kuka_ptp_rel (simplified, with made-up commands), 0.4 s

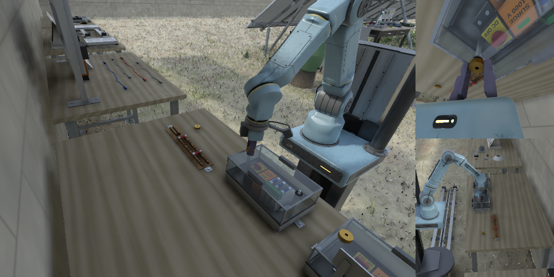R joints -13 28 -10 109 -7 51 20, 528 47 111, 0 0 -100, 55 83 -1, 25. Torso joints 508. Base. Camera 954 437 524, -46 -69 -56, -85 53 5

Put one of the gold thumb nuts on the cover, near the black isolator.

PTP_REL {A1 -1.37, A2 0.41, A3 -2.17, A4 -0.25, A5 1.57, A6 0.16, A7 6.26}
GRIP(17.4)
